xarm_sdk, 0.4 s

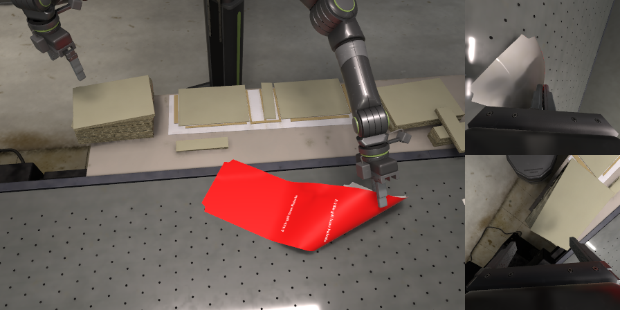R 589 57 230, 0 0 -100, 0 100 0, 110. L 321 898 86, 33 58 -74, 43 61 67, 2. Camera 866 872 919, -42 -35 -84, -64 77 0
right.set_servo_cartesian([589.4, 57.2, 230.1, -179.9, -0.1, 180.0])
right.set_gripper_position(850)
left.set_servo_cartesian([320.7, 898.3, 85.9, 138.2, -2.7, 147.3])
left.set_gripper_position(13)

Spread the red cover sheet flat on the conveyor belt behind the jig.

right.set_servo_cartesian([589.3, 57.2, 230.1, -180.0, 0.0, 180.0])
left.set_servo_cartesian([320.5, 896.9, 86.6, 138.3, -2.7, 147.3])
left.set_gripper_position(1)
